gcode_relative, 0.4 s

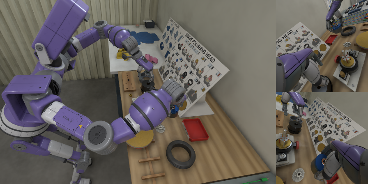R 639 -216 154, 0 0 -100, 71 70 0, 51, tips 15 10 124, 24 76 125, 6 76 125, -10 43 55. L 560 50 153, 0 0 -100, -86 50 0, 29, tips 15 -17 124, 15 -77 125, 6 -44 74, -10 -40 66. Base. Camera 369 -699 703, 15 75 -65, 98 -17 3

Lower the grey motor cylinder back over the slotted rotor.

T1 G91 G1 X0.0 Y0.0 Z0.0 A0.0 B0.0 C0.0 S36.1
T1 M100 (thumb) -1.4 -0.9 0.1
T1 M100 (index) 0.4 0.9 0.9
T2 G91 G1 X0.0 Y0.0 Z0.0 A0.0 B0.0 C0.0 S70.6
T2 M100 (thumb) -0.9 23.9 0.2
T2 M100 (index) 4.0 -24.0 0.7
T2 M100 (middle) -2.1 -32.3 44.4
T2 M100 (ring) -1.5 -19.5 45.8
